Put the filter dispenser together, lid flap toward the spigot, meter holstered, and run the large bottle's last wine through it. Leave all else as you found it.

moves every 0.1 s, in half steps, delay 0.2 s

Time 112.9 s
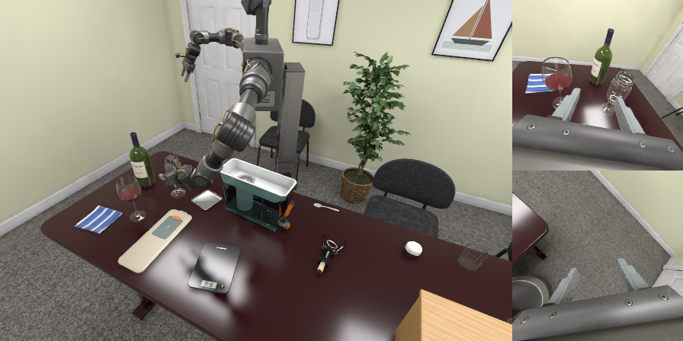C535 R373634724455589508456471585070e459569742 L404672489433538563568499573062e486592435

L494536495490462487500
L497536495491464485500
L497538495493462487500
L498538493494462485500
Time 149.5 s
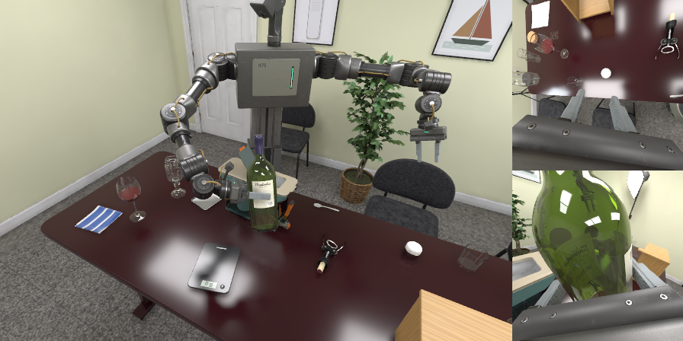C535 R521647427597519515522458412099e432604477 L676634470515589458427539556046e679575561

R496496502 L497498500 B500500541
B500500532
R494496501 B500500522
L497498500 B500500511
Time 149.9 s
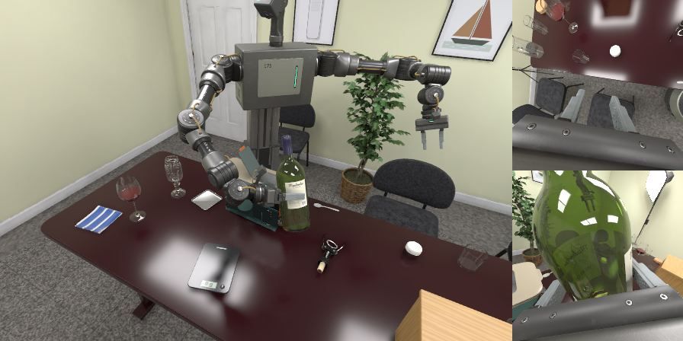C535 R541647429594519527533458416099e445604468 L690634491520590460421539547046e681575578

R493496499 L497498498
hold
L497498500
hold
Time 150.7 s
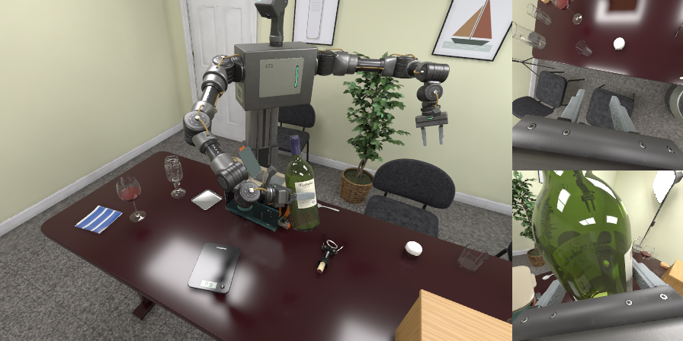C535 R547647429593519531536458417099e449604465 L693634497522590461419539543046e681575584

R504554501498500499500
R501534508488500496500
R495510516477500490500
R491496521472500488500
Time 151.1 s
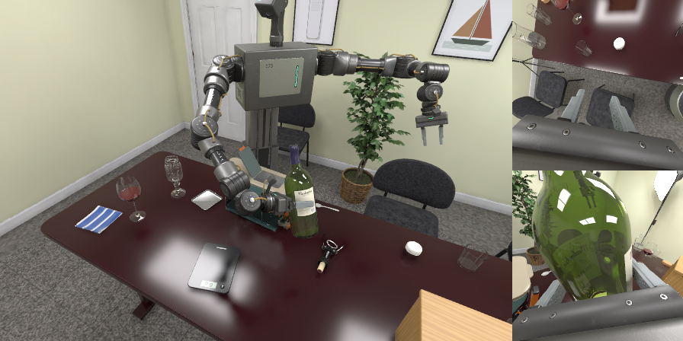C535 R548658429593518531536458417099e455610467 L693634497522590461419539543046e681575584

R488494521470500486500
R489496520470500486500
R491498518471500485500
R492496519473500486500
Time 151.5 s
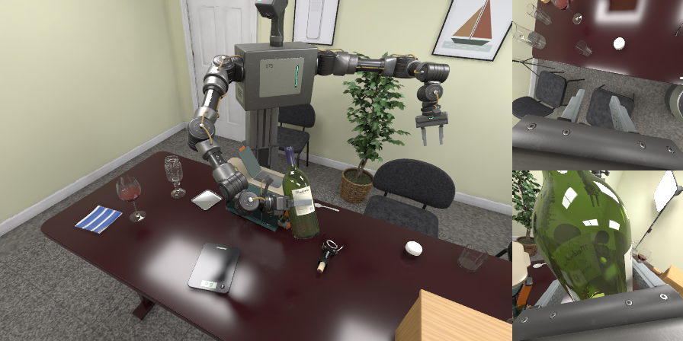C535 R547660433595517528532439427099e449612469 L693634497522589461419539543046e681575584

R492496519474500487500
R494494513482500491500
R495496506
hold
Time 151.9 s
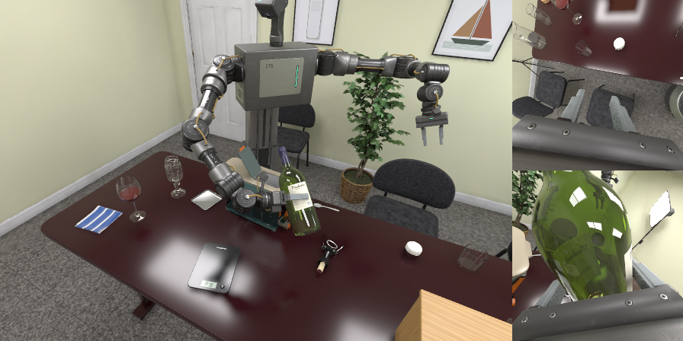C535 R545660436596514525526425440099e444614470 L694634497522590461419539543046e681575584

hold
hold
R499500507485500493500
R498506512472500488500
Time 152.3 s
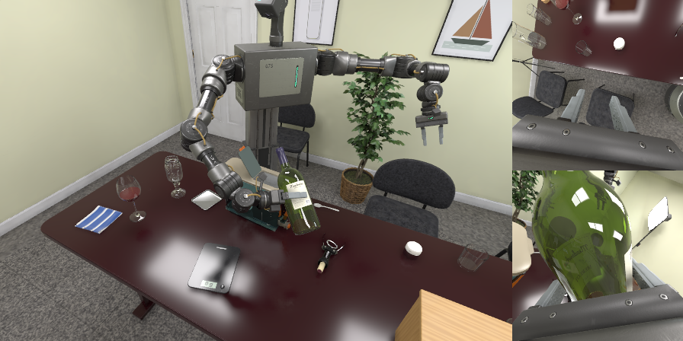C535 R545660436596513525526423441099e444614470 L693634497522590461419539543046e681575584

R496510515462500483500
R497506510462498483500
R498502506464498484500
R500494503464500484500
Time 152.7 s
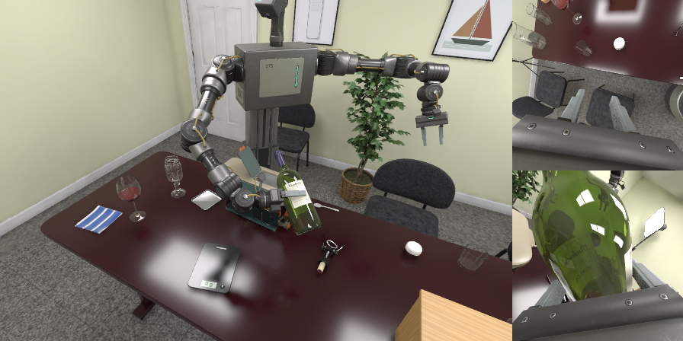C535 R545661438597511523521414453099e443616471 L693634497522590461419539543046e681575584

R500490503465500483500
R500486500465500483500
R501480498465500483500
R501476498462500483500
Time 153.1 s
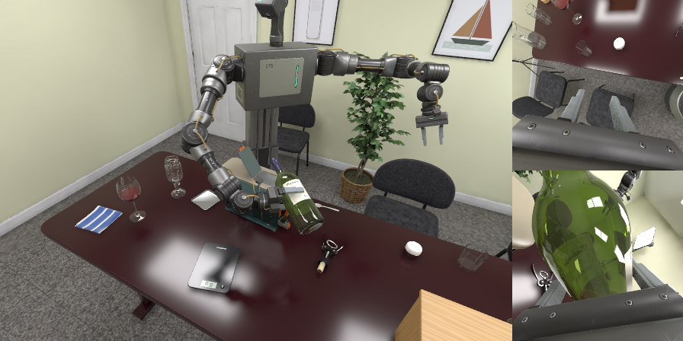C535 R545662438598506521511403476099e443618473 L694634497522590461419539543046e681575584

R500470500462500483500
R499464502462500483500
R498458506464500484500
R496454512465500483500
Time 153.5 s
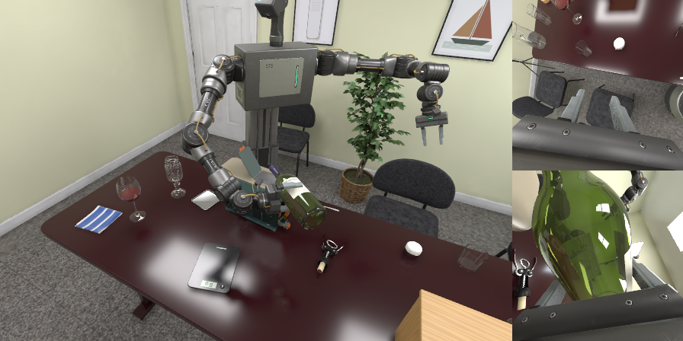C535 R545658438598500521500400501099e444619473 L693634497522590461419539543046e681575584

R493454515467500484500
R492456517470500484500
R493458515473500486500
R494462518476500489500e488478493
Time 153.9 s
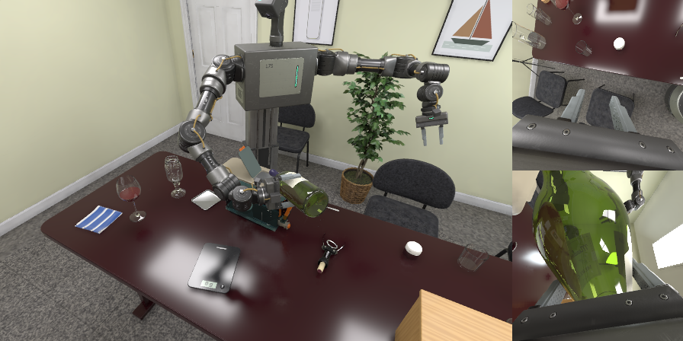C535 R544650439598495521489404525099e441616472 L693634497522590461419539543046e681575584

R492466517477500490500
R494468518480500489500
R494468518480500489500
R492466519480500489500
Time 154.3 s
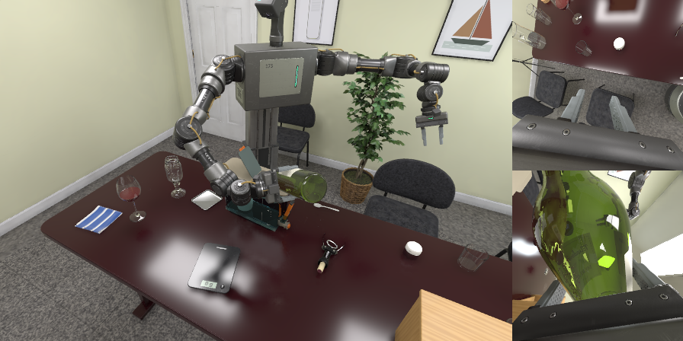C535 R543644442597491522482411541099e437612471 L693634497522590461419539543046e681576584

R491466521479498491500
R490468523481498492500
R490468523482500491500
R489468524480500489500
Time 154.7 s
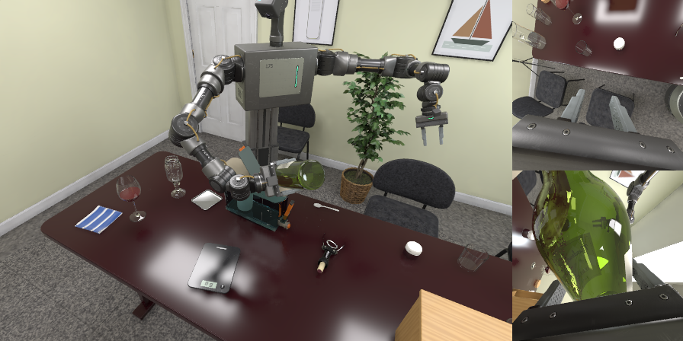C535 R542638445596488524477418553099e434609471 L693634497522590461419539543046e681575584

R489470527480500489500
R489468527479500491500
R489470527482500491500
R490472525482498491500
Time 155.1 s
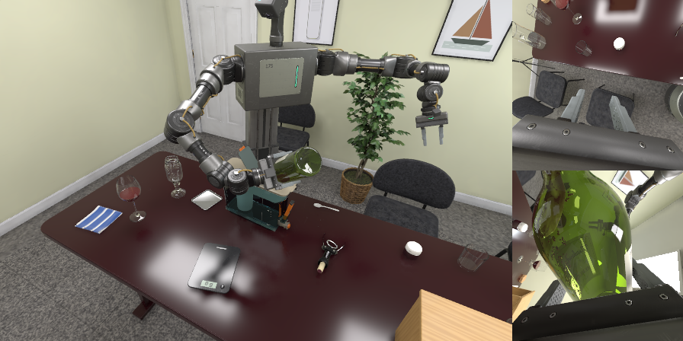C535 R539633450596486526472427563099e431605471 L693634497522590461419539543046e681576584

R492480517488500493500
hold
hold
hold
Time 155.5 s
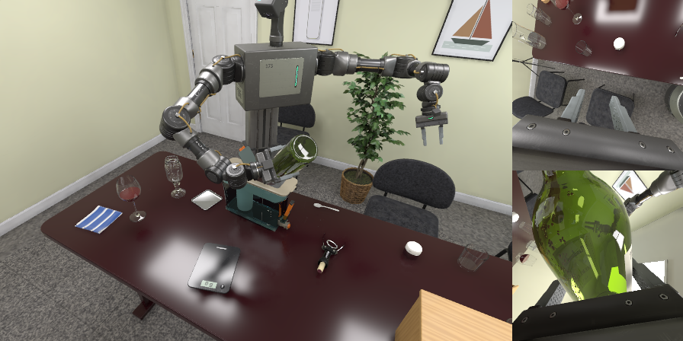C535 R538628454595484528469437571099e428602471 L693634497522590461419539543046e681575584

hold
hold
hold
hold
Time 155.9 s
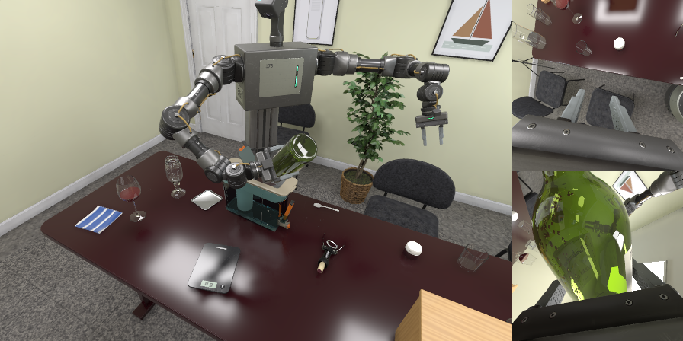C535 R537628454595484527469437571099e427602471 L693634497522590461419539543046e681576584

hold
hold
hold
hold
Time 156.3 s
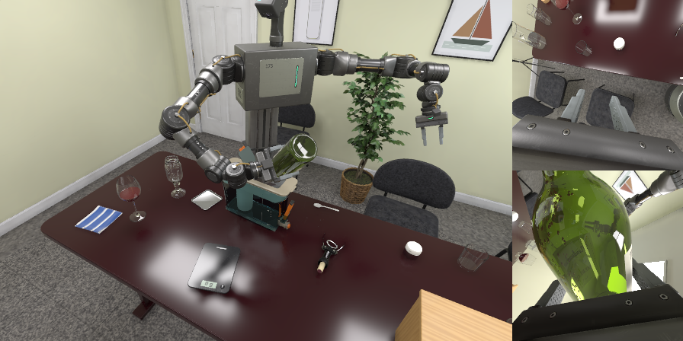C535 R537628454595484527469437571099e427602471 L693634497522590461419539543046e681576584

hold
R500494503498500499500
hold
hold
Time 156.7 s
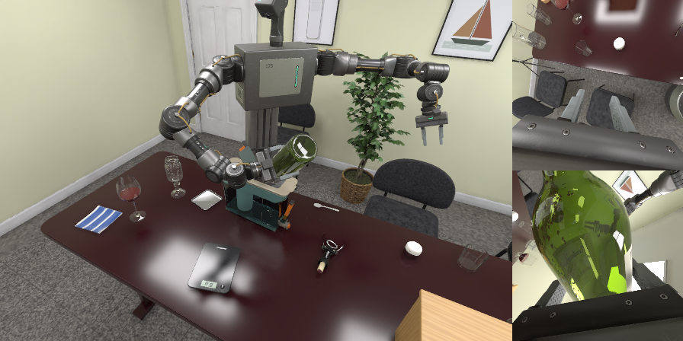C535 R537628454595484527469437571099e427602471 L693634497522590461419539543046e681576584

hold
hold
hold
hold
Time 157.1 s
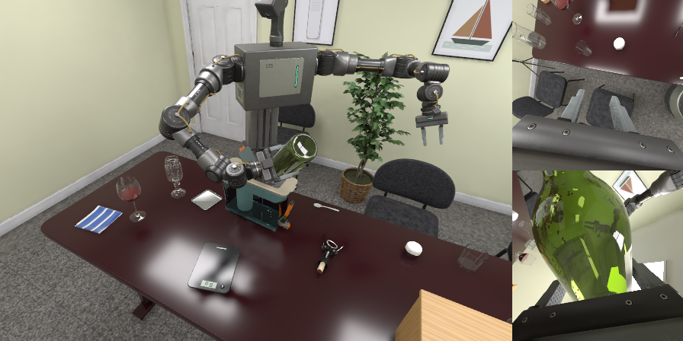C535 R538628454595484527469437571099e427601471 L693634497522590461419539543046e681576584

hold
hold
hold
hold
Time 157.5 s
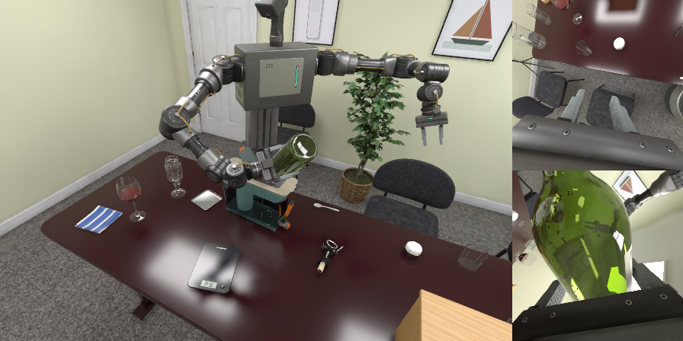C535 R538628454595484527469437571099e427602471 L693634497522590461419539543046e681576584

hold
hold
hold
R507516485513500506500
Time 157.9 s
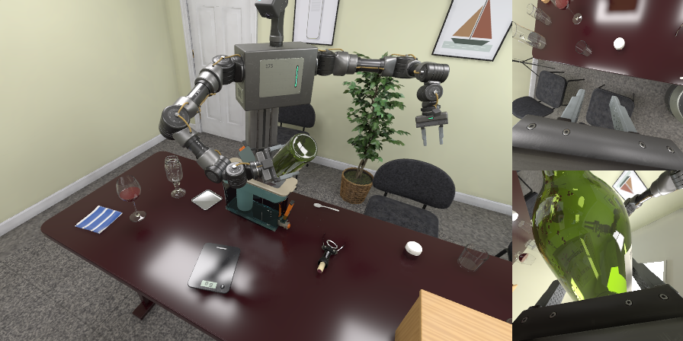C535 R538628454595484527469437571099e427602471 L693634497522590461419539543046e681576584

R515534468527498511500
R521548458534498515500
R519546457534500515500
R517548462534500515500
